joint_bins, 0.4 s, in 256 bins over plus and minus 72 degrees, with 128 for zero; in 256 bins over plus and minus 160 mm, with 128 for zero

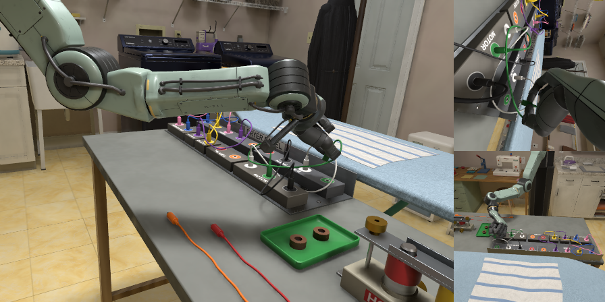R joints 34 31 67 53 -67 -127, 761 -273 101, 71 -26 -65, 37 93 3, 0, tips 22 42 128, 27 66 131, 8 55 75, -14 52 67. Torso joints 684. Base. Camera 183 -773 329, 50 81 -31, 86 -50 6

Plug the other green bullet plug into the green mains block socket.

129 134 107 139 128 104 0 128 127 129 129 129 130 128 128 128 128 128 128 128 128 128 128
